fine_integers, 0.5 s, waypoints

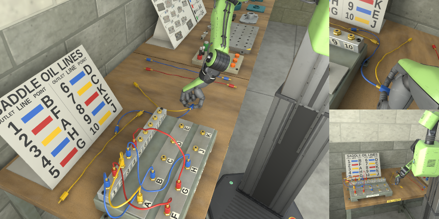R 178 -366 40, 21 29 -93, 13 -95 -27, 4, tips 18 34 106, 18 60 109, 7 45 64, -10 43 57. Base. Camera 864 21 706, -60 -46 -65, -63 78 3
17823,-36595,4002,-28298,-1438,-3220,412,1801,3358,10592,1827,6041,10851,673,4498,6378,-1013,4291,5685,0,0,0

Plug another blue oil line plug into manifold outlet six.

19175,-36052,3059,-26518,-9406,-2015,0,1809,3664,10481,1927,5738,10655,674,4459,6494,-1011,4245,5719,-3,0,-1
